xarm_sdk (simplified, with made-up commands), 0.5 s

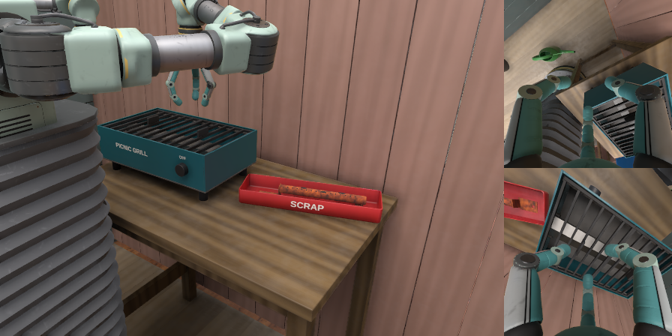R 496 -139 248, 1 1 -100, 5 100 1, 59, tips 0 -38 146, 32 19 147, -33 19 147. L 507 255 227, 0 0 -100, 100 -8 0, 59, tips 0 38 147, 33 -19 146, -33 -19 147. Base. Camera -323 -770 510, 80 44 -41, 49 -87 2
right.set_servo_cartesian([495.6, -138.5, 247.8, 179.2, 0.5, 177.2])
right.set_gripper_position(356)
right.move_thumb(0.0, -38.4, 146.4)
right.move_index(32.3, 18.5, 146.9)
right.move_middle(-32.5, 18.7, 146.6)
left.set_servo_cartesian([507.2, 254.6, 226.8, 179.9, 0.1, 85.2])
left.set_gripper_position(355)
left.move_thumb(0.0, 37.7, 146.7)
left.move_index(32.8, -18.7, 146.4)
left.move_middle(-32.6, -18.8, 146.7)
base.move(0.0, 0.0, 0.0)

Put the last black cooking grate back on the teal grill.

right.set_servo_cartesian([487.4, -138.2, 261.1, 179.7, 0.1, 177.2])
right.move_thumb(0.0, -38.6, 146.3)
right.move_index(32.5, 18.8, 146.8)
right.move_middle(-32.7, 18.7, 146.4)
left.set_servo_cartesian([507.4, 254.5, 226.7, 179.9, 0.0, 85.2])
left.set_gripper_position(360)
left.move_thumb(0.0, 38.2, 147.1)
left.move_index(33.1, -18.8, 146.5)
left.move_middle(-33.0, -18.9, 146.8)
base.move(-0.1, 0.0, 0.0)
